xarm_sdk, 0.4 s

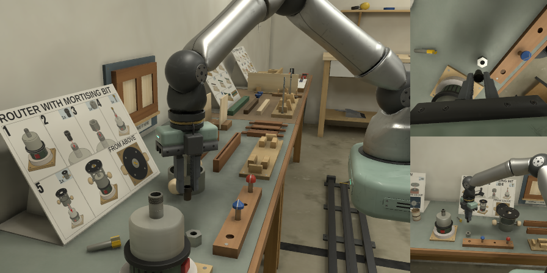R 463 399 132, 0 0 -100, -76 -65 0, 19. Camera 218 1054 440, 29 -91 -29, -95 -31 0
arm.set_servo_cartesian([463.0, 399.4, 131.6, -180.0, 0.0, -49.3])
arm.set_gripper_position(145)

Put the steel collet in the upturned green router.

arm.set_servo_cartesian([461.8, 487.3, 195.4, -180.2, 0.1, -39.8])
arm.set_gripper_position(70)
